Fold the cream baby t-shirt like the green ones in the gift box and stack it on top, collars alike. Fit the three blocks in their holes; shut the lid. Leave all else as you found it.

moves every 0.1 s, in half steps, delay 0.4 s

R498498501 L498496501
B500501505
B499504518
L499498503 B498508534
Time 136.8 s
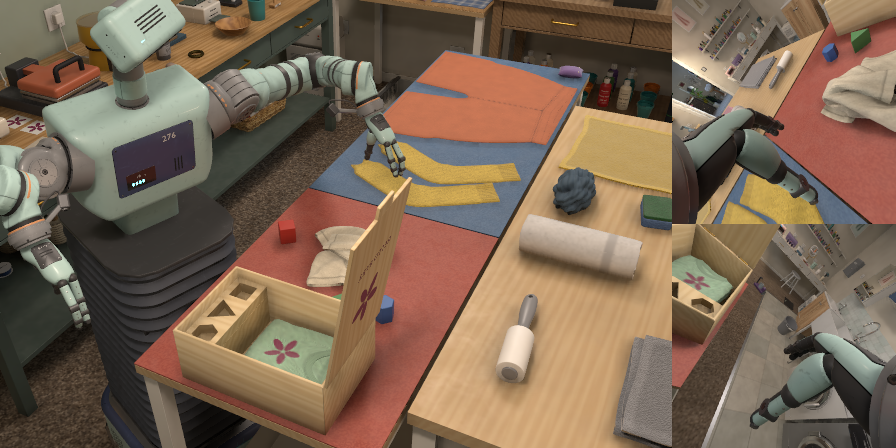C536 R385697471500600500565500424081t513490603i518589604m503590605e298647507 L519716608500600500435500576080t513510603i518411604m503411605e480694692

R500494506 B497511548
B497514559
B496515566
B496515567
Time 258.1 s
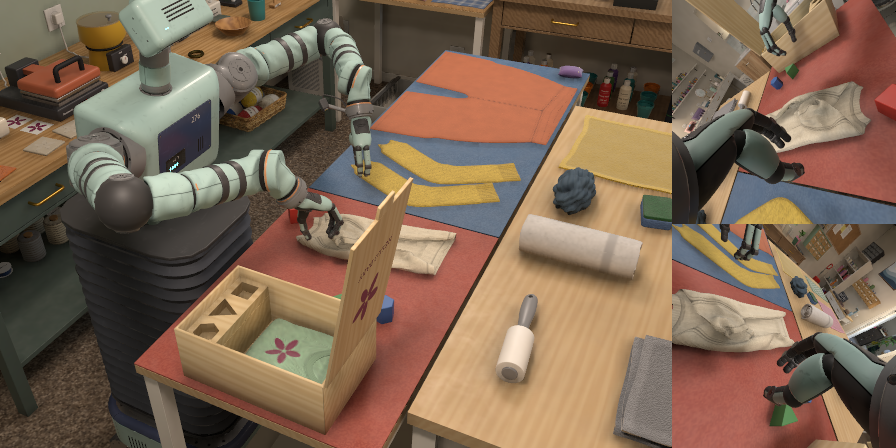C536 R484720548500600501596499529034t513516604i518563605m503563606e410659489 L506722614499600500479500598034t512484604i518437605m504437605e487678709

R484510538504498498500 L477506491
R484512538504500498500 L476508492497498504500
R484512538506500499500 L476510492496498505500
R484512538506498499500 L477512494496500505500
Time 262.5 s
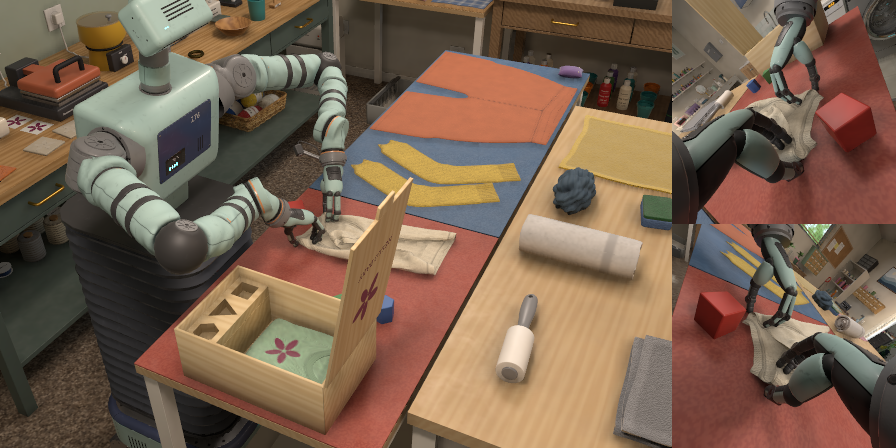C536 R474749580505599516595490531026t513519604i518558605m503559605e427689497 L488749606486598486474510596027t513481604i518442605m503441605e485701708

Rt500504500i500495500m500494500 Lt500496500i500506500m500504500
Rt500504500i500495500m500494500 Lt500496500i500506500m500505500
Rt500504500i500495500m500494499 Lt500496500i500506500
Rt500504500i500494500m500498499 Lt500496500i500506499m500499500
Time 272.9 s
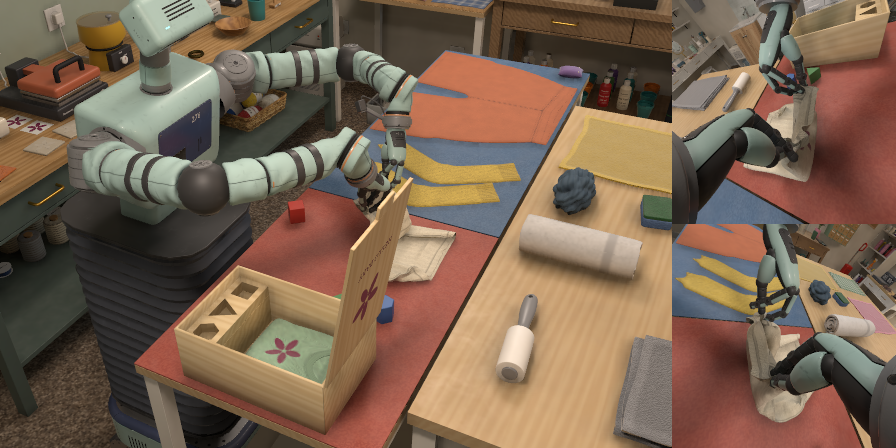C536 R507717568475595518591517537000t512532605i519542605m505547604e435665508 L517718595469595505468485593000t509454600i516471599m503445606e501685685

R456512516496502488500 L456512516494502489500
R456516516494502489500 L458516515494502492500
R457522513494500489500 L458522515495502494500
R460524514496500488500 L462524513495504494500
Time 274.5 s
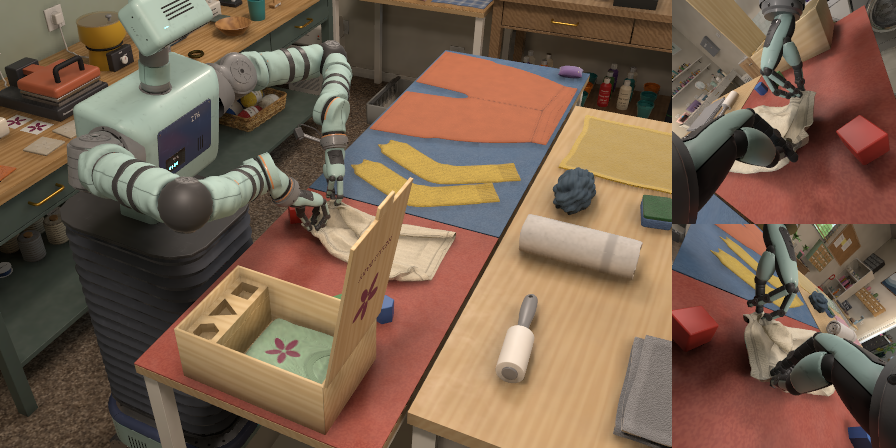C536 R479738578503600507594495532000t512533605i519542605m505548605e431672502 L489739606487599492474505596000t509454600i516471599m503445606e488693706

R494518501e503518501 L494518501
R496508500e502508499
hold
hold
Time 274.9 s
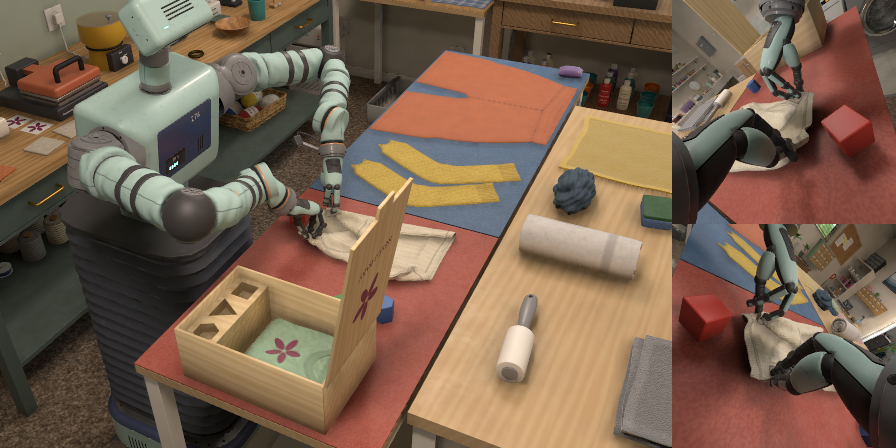C536 R477744579503600507594495532000t512533605i519542605m505548605e432676502 L487745607485599491475505597000t509454600i516472599m503445606e487697707

L497498499
hold
hold
hold
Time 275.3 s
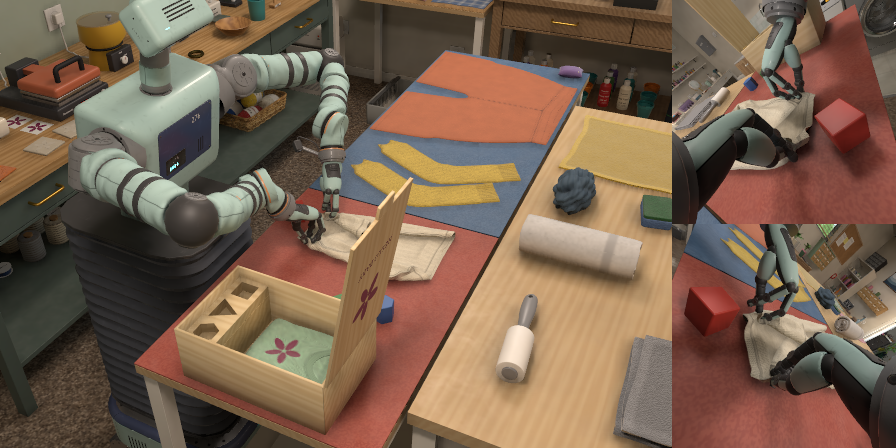C536 R477746579503600507594495532000t512533605i519542605m505548605e432677502 L486747607485598491474505597000t509454600i516472599m503445606e487698707

hold
Lt508479486
Rt504527486i497483491m499495497 Lt507488492i500502498m500510495
Rt502504497i499504500m499505500 Lt505509502i502484505m500500498
Rt501486500i500517501m499514501 Lt504525504i503468507m500493499
Rt501482500i499520500m499515501 Lt503529505i502468506m501492500
Rt501479500i499521498 Lt504532504i502476504m501492500
Rt500490500i499510499 Lt502515501i499489500m500496500
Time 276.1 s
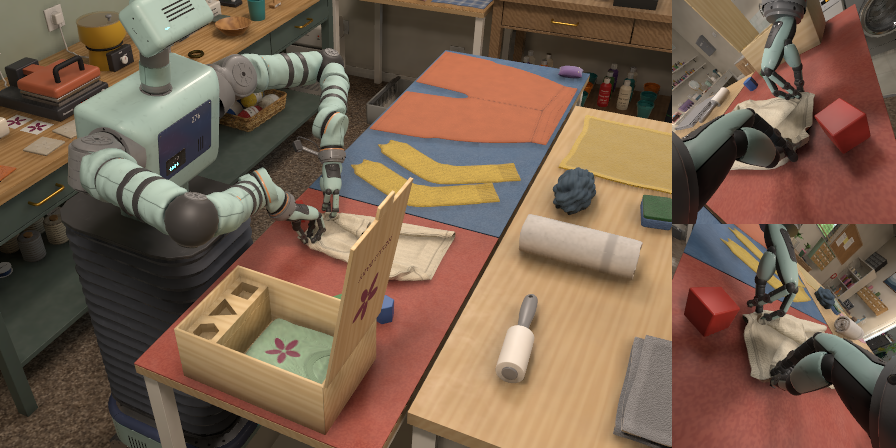C536 R477746579503600507594495532000t511533604i518543606m504549604e432677502 L486747607485598491474505597000t509455600i516469600m503445606e487698707

Rt500497500i500503500m500501500 Lt501505500i499495499m500499500
Li499496499
Li499497500
Rt500501500i500499500 Li499497500m500501500
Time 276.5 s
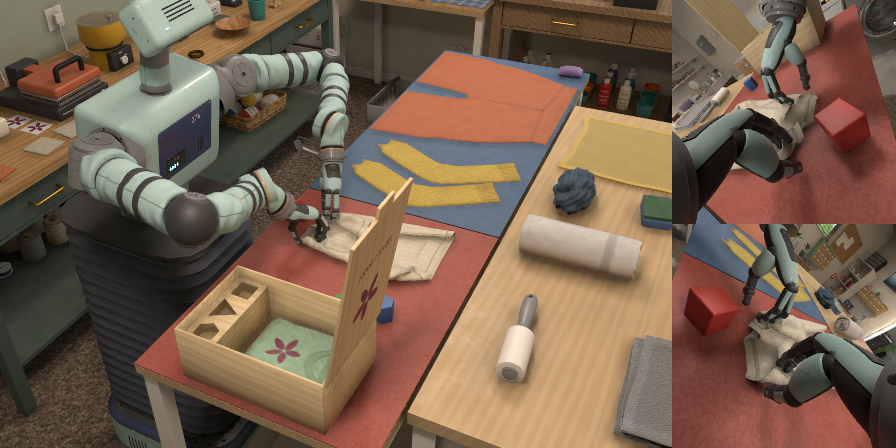C536 R477746579503600507594495532036t513515604i517564605m503563605e432677502 L487747607485598491474505597034t513485604i519440605m504437605e487698707

Li499498501
Lm500502500
hold
Li500499500
L497496499
R497488499 L497486499m501503499
R497476499 L498476501
R495468498 L498468501i501499500
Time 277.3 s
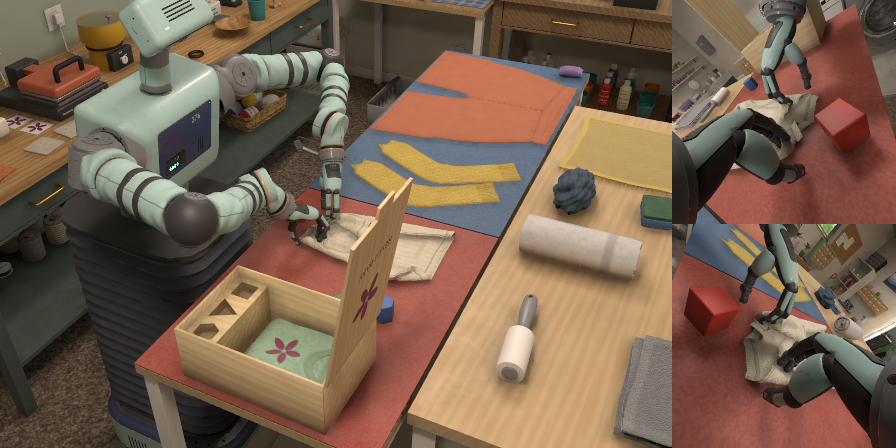C536 R477746579503600507594495532034t513516604i518563605m503563605e432677502 L487747607485598491474505597035t513485604i517437605m503436606e487698707

R495464498 L498464501500502500500
R495462496500498500500 L499462503499504498500m500502500
R496462493498496501500 L502462504501506497500
R496462488498492501500 L505462504502508495500
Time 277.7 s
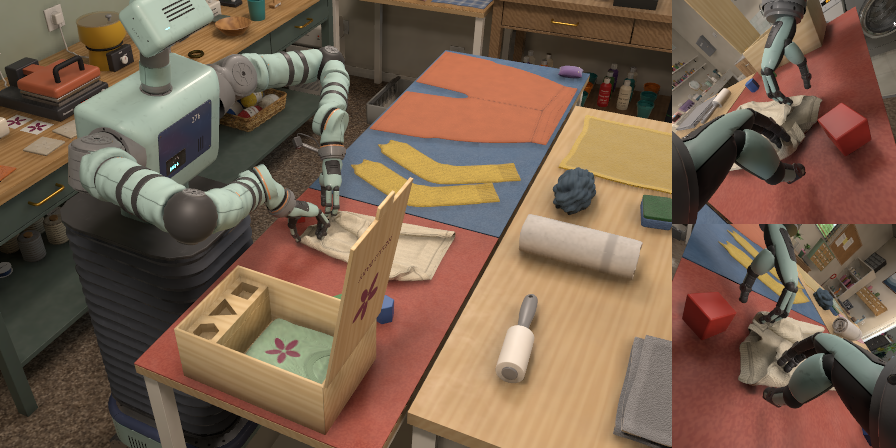C536 R476743579503600507594495532034t513516604i518563605m503563605e431674502 L487743607485598491474505597035t513485604i518437605m504437605e487695707

R500462482497488499500 L512462505503512492500i499500500
R500464475496488500500 L519462506505514493500
R503466467496488502500 L526464507505514493500
R506468459496488502500 L531466508503514492500m500500499
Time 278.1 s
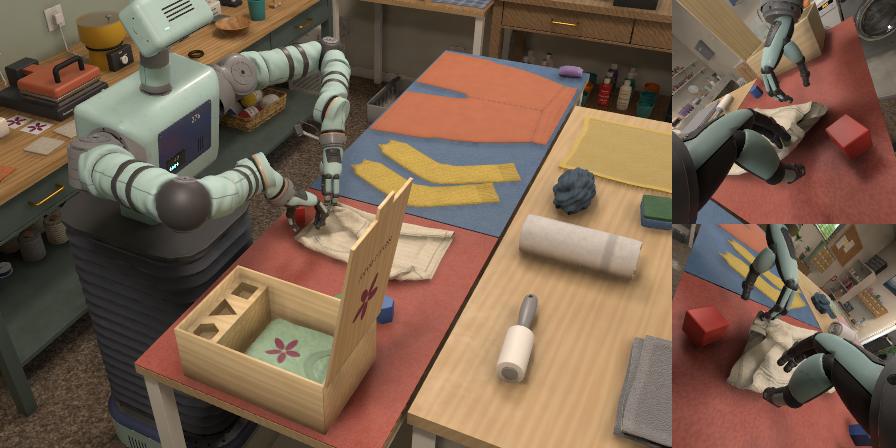C536 R476735578503600506593495536034t513516604i518563605m503563605e429667500 L488735608487599492479505598034t513485604i518437605m504438605e488688708

R507468453496488502500 L536468508503514492500m500499500
R509472452498488501500 L539472509503514492500
R509476452497488499500e468478487 L541478510503514492500
R509480452496490500500 L541482510503512492500i500501500
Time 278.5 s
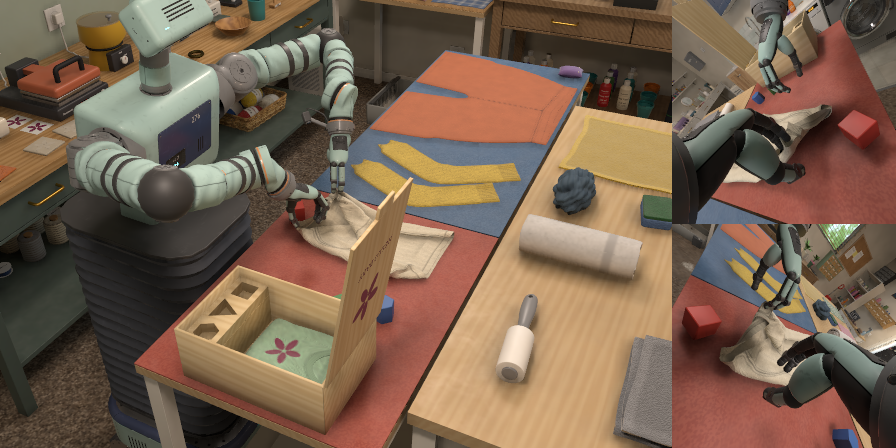C536 R477728571502600503590497544034t513516604i518563605m503563605e422660497 L494728610492600496490503599034t513485604i518437605m503439605e488683707

R507484453496492502500 L539484509503510494500m500499500
R506490459498492501500 L533488507503508494500
R507492465498494501500 L530490505502506495500
R502494478498496501500 L517494502i500502500
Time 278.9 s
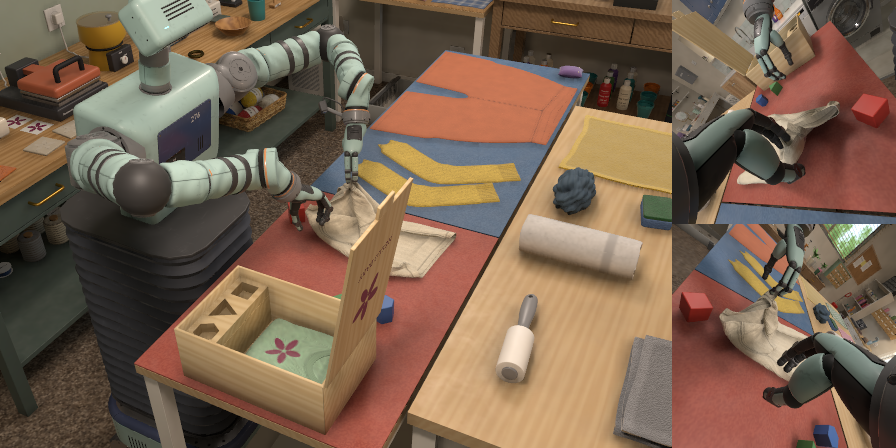C536 R480723560501600501585498552034t513516604i518563605m503563605e415654493 L503723612497600498500502600035t513485604i518436605m503438605e489681707

L504496503
hold
hold
hold
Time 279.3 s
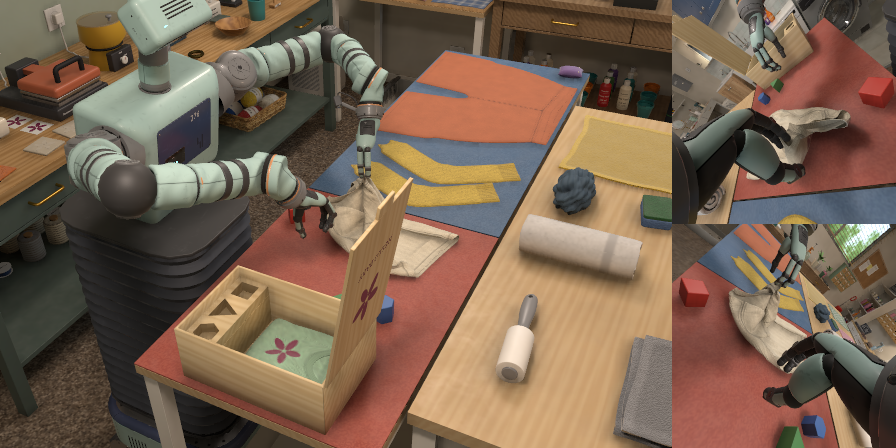C536 R481721553500600500583500556034t513516604i518563605m503563605e411654491 L510722613500600500505500600035t513485604i518437605m503437605e490682705

hold
hold
Li500500501
hold
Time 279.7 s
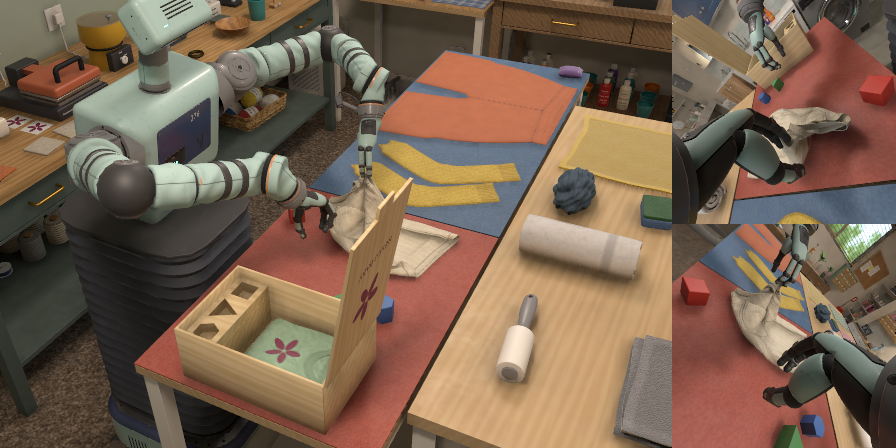C536 R481721553500600500583500556034t513516604i518563605m503563605e411654491 L510722614500600500505500600034t513485604i518438605m503437605e490682706

hold
hold
Li499500499
hold
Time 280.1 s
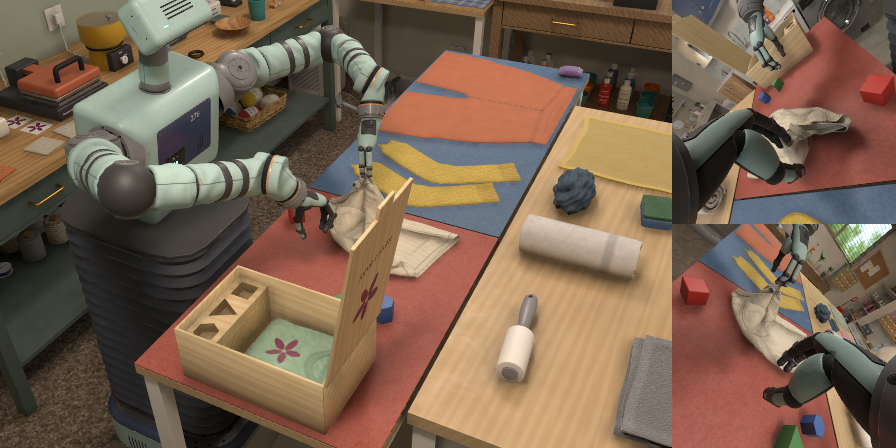C536 R481721553500600500583500556034t513516604i518563605m503563605e411654491 L510722614500600500505500600034t513485604i518438606m503437605e490682705

Li499499499
Lm501500500
hold
L495496496
L491498491
L486498487501498502500i501500500
L485498485
L484498483501498502500
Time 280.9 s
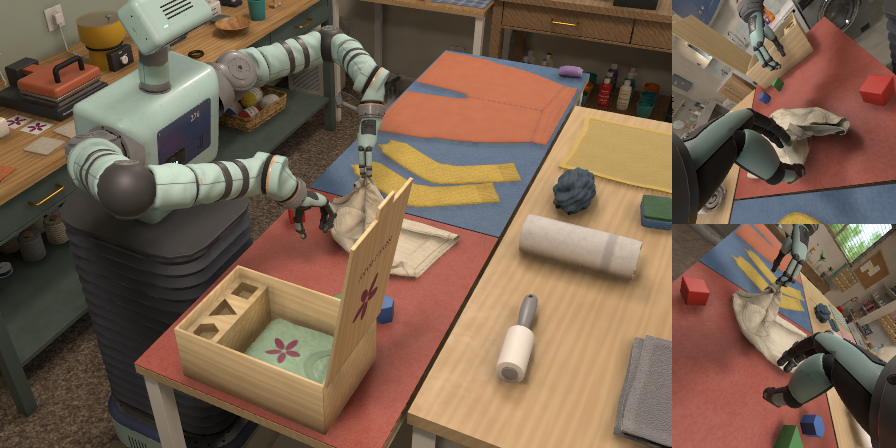C536 R481721553500600500583500556034t513516604i518563605m503563605e411654491 L510722613500600500505500600035t513485604i517437605m504437605e490682705

L482498482499498503500
L480498483499498503500
L479500482499496503500i499499500m499501500
L479500482
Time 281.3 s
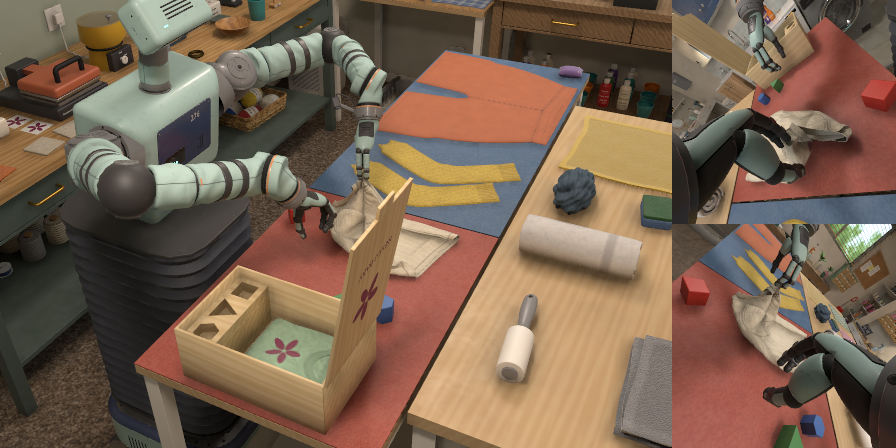C536 R481721553500600500583500556034t513516604i518563605m503563605e411654491 L508722611499600500504500600035t513485604i518437605m504437605e491683703

L477500483501496502500m499501501
L476502483501496502500
L476502483499496503500
L475504486500496504500
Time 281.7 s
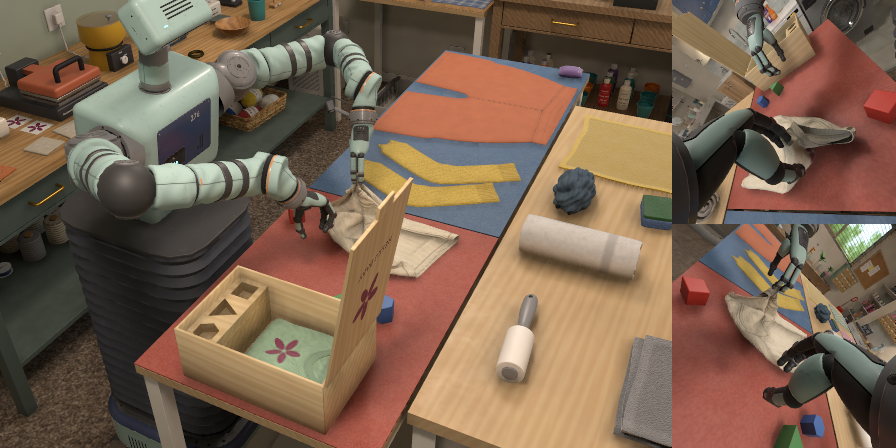C536 R481721553500600500583500556034t513516604i518563605m503563605e411654491 L504722607497600500501500600035t513485604i518437605m504437605e493684701

L475504486500496504500m501500499
L474506489499496503500
L474508489499496503500
L470510491500494504500i500501500
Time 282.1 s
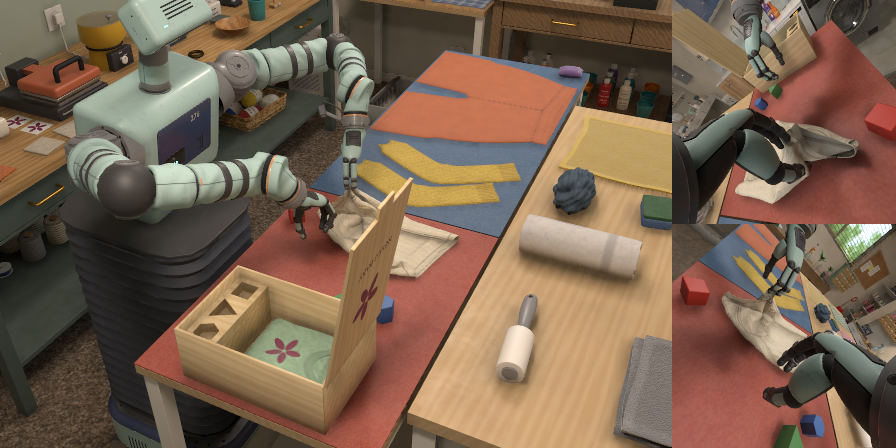C536 R481721553500600500583500556034t513516604i518563605m503563605e411654491 L499723603495600500498500600035t513485604i517437605m503438606e495685698

L469512493498494505500
L468516494498494505500
L467520497500494504500
L470522500500494504500
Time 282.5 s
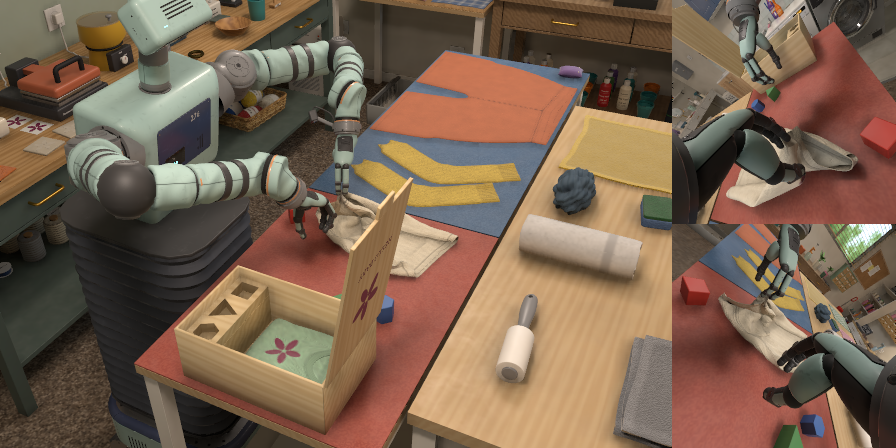C536 R481721553500600500583500556034t513516604i518563605m503563605e411654491 L494726600492600500495500600035t513485604i518437605m504437605e496687696

L476522501500494504500e499526498
L484522504500496504500
R498498501 L490520507499496503500
L495520512499496503500m500499500
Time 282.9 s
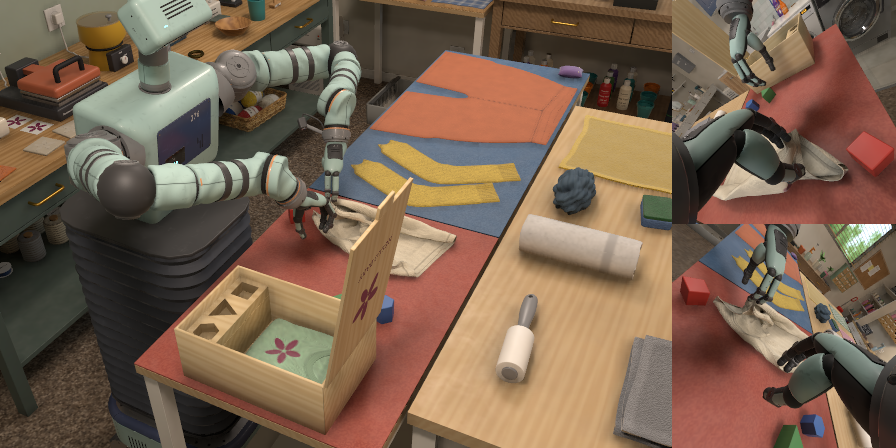C536 R481721553500600500583500556034t513516604i518563605m503563605e411654491 L487730599489599499490500600034t513485604i518438605m504438605e495690696

L498522517499496503500
L501522520499496503500
L504520521499496503500i500500501
L504518521501496502500
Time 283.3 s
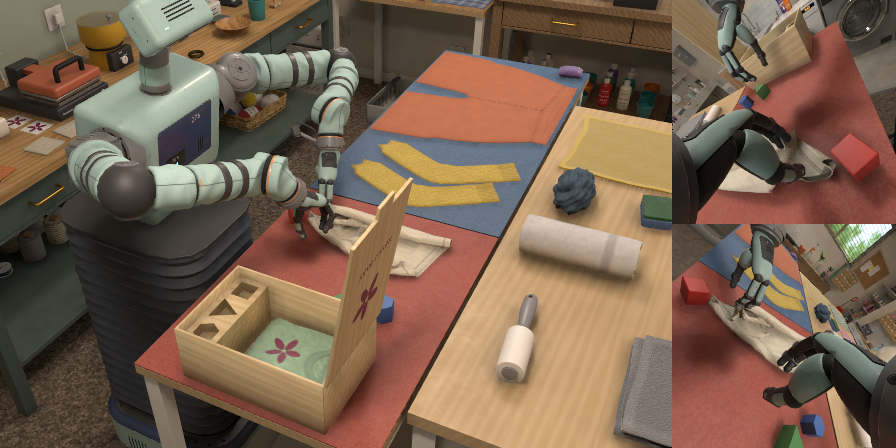C536 R481722553500600500583500556034t513516604i518563605m503563605e411655491 L484735600486599498487500599034t513485604i518438605m504438605e494694698

L503516519503496501500
L504514516
L504510516504498500500i500500499
L503508514505498502500m500501500
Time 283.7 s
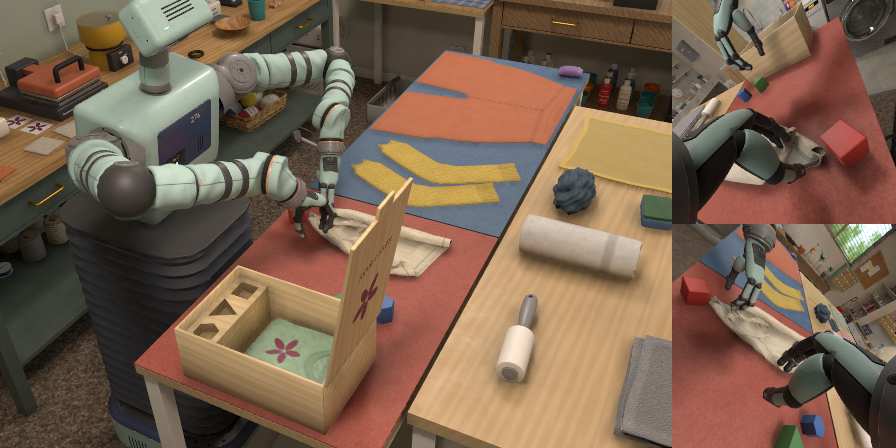C536 R481721553500600500583500556034t513516604i518563605m503563605e411655491 L485741605483599497484500599035t513485604i518437606m503437605e491694703

L505506513505498502500
L505506513
L504504512503498501500
L502502508
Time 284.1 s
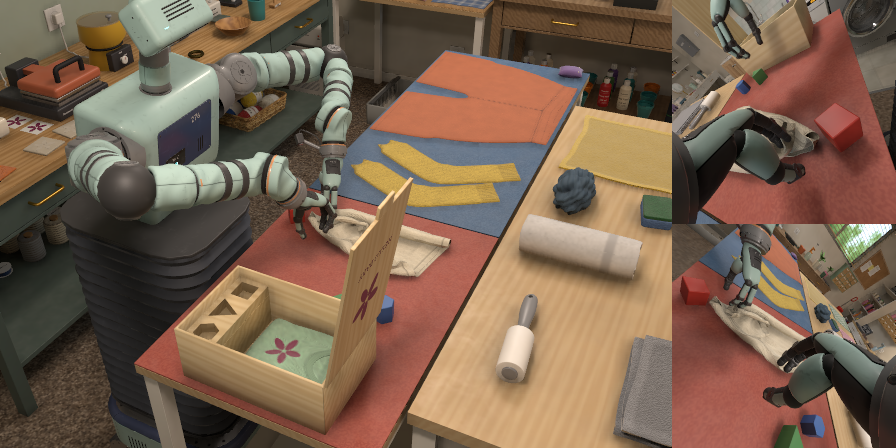C536 R481721553500600500583500556034t513516604i518563605m503563605e411655491 L486744608483599499482497598035t513485604i518437606m503437605e489694705

hold
hold
L497496499
hold
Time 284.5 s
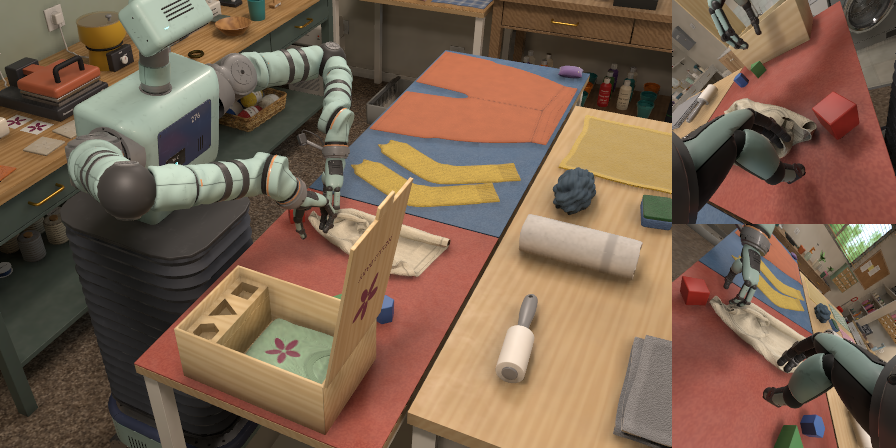C536 R481721553500600500583500556034t513516604i518563605m503563605e411655491 L487746611482598502480495598034t513485604i518438605m503437605e488693706

hold
Li500503500m500497500
Li500509501m500485500
Lm500481502
Li500510500m500481501
Lm500483499
Lm500487498
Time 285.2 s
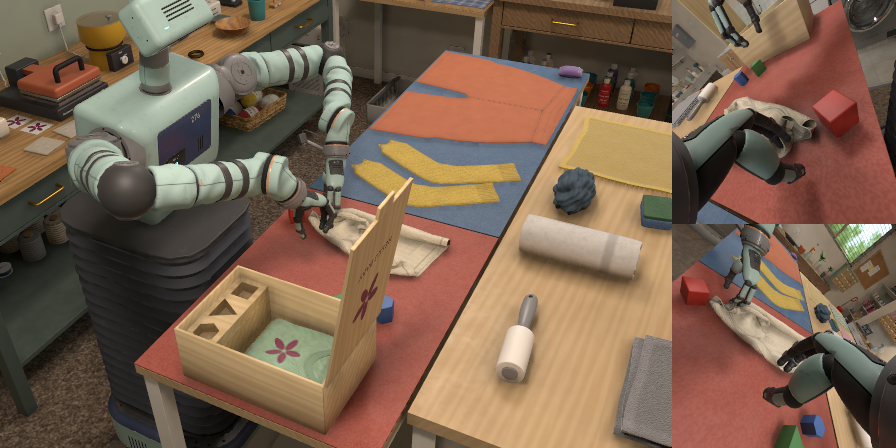C536 R481721553500600500583500556034t513516604i518563605m503563605e411655491 L488746611482598502480495598035t513485604i518440606m503434605e488693706

hold
hold
hold
L498490501
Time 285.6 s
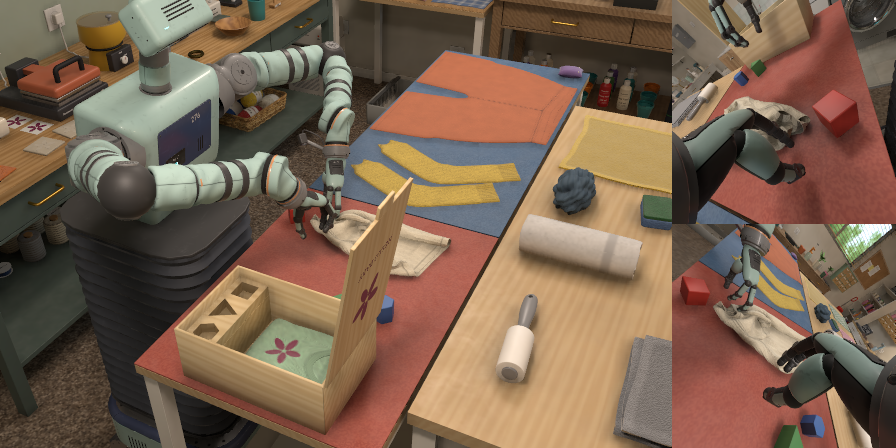C536 R481721553500600500583500556034t513516604i518563605m503563605e411655491 L488746611482598502480495598041t513485604i518450606m503411606e488693706

L498482501
L498476501
L498472501
L498470501
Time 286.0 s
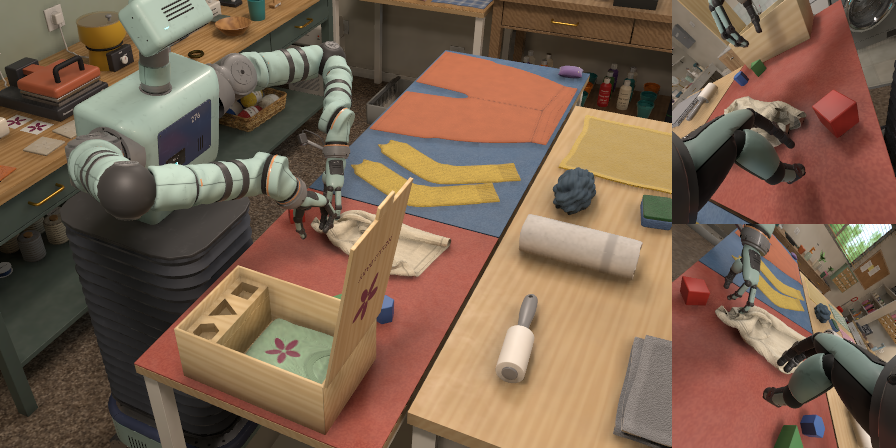C536 R481722553500600500583500556034t513516604i518563605m503563605e411655491 L488745611482598502480495598043t513485604i518450606m503408605e488692706

L498470501
L499474503
L498478501
hold
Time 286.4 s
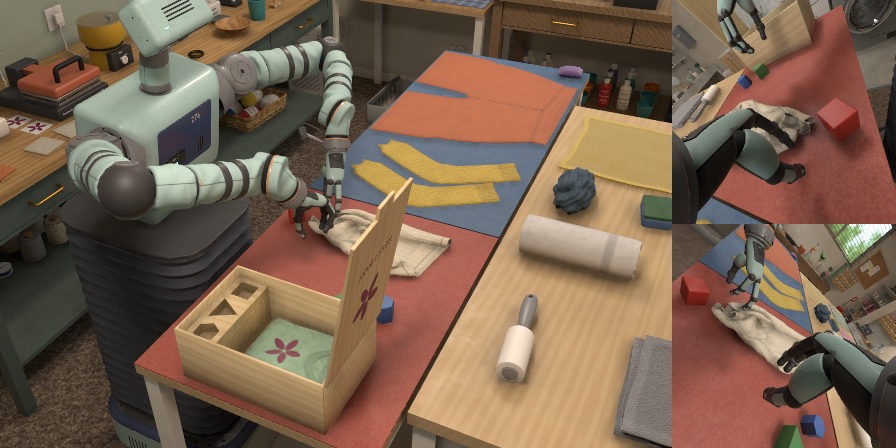C536 R481721553500600500583500556034t513516604i518563605m503563605e411655491 L488740612482598502480495598043t513485604i518450606m503407605e488689707

L498494501
hold
hold
L503494496501502497500t500498500i500492499m500506500
